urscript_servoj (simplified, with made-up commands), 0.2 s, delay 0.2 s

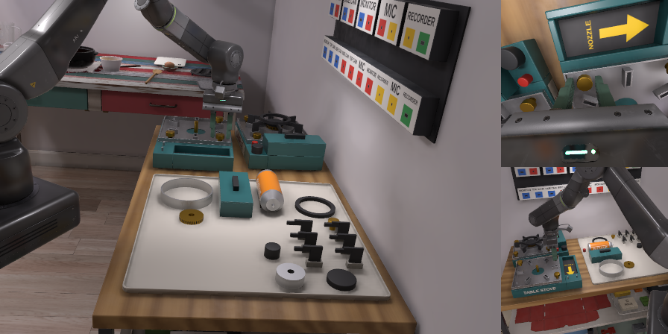R joints 14 55 65 0 60 140, 638 -208 81, 0 0 -100, -44 90 0, 33. Torso joints 439. Base. Camera -517 -817 532, 85 37 -39, 43 -90 10
servoj([0.2398, 0.9562, 1.1352, 0.0029, 1.0508, 2.4447])
rq_move(177)
set_torso([0.439])
set_base([0.000, 0.000, 0.0000])

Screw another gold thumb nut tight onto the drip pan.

servoj([0.2388, 0.9562, 1.1346, -0.0009, 1.0539, 1.4782])
set_base([0.000, 0.000, 0.0001])
